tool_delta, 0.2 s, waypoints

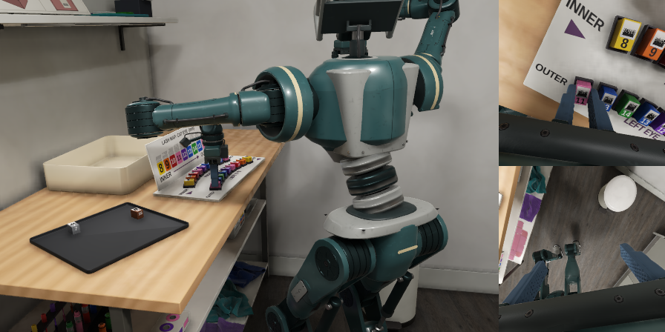R 350 179 1649, 0 100 0, 89 0 46, 110. L -123 457 1339, 0 100 0, -1 0 100, 19. Base. Camera 1314, -1 29 96, 100 4 0

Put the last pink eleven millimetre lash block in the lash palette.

R500500500 L500500500500500500515 B500500500
